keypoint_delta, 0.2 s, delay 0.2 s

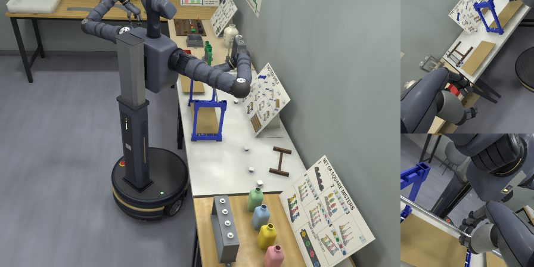R 153 962 1609, -19 98 -3, -98 -19 -6, 7, tips 15 35 125, 24 56 126, 6 57 126, -10 41 61, -21 40 55. L -373 884 2185, 1 100 0, -97 1 25, 28, tips 15 -26 124, 23 -68 125, 7 -68 126, -10 -40 66, -21 -39 60. Base. Camera 1222, 5 63 77, 100 -8 0

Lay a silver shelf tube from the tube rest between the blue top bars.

R500504500493499500507502501t501504499i500498499m500498499r500500500l500500500 L500500500505500499496500501t500500500i500500500m501500500r500500500l501500499 B500500500
